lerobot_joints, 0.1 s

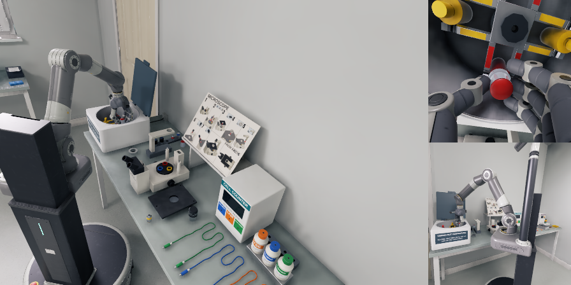R joints -7 24 -14 103 -14 63 10, 589 -63 951, 0 -6 -100, 82 -57 4, 26, tips 0 -25 176, 30 18 177, 0 24 179, -30 19 177. Torso joints 699. Base. Camera -810 -751 1844, 83 4 -56, 13 -98 12
{"j1.pos": -6.8, "j2.pos": 23.7, "j3.pos": -14.5, "j4.pos": 102.8, "j5.pos": -14.3, "j6.pos": 62.8, "j7.pos": 9.5, "grip.pos": 17, "thumb_x.pos": 0.0, "thumb_y.pos": -24.6, "thumb_z.pos": 176.1, "index_x.pos": 30.3, "index_y.pos": 18.3, "index_z.pos": 177.0, "middle_x.pos": 0.0, "middle_y.pos": 24.3, "middle_z.pos": 178.7, "ring_x.pos": -30.3, "ring_y.pos": 18.5, "ring_z.pos": 177.3, "t1.pos": 699.2, "forward.pos": 0.0, "left.pos": 0.0, "turn_left.pos": 0.0}

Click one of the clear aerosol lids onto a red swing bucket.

{"j1.pos": -6.7, "j2.pos": 23.7, "j3.pos": -14.5, "j4.pos": 103.0, "j5.pos": -14.1, "j6.pos": 62.5, "j7.pos": 9.5, "grip.pos": 7, "thumb_x.pos": 0.0, "thumb_y.pos": -17.6, "thumb_z.pos": 174.2, "index_x.pos": 30.3, "index_y.pos": 17.9, "index_z.pos": 177.0, "middle_x.pos": 0.0, "middle_y.pos": 14.6, "middle_z.pos": 175.6, "ring_x.pos": -30.3, "ring_y.pos": 17.5, "ring_z.pos": 177.3, "t1.pos": 699.2, "forward.pos": 0.0, "left.pos": 0.0, "turn_left.pos": 0.0}
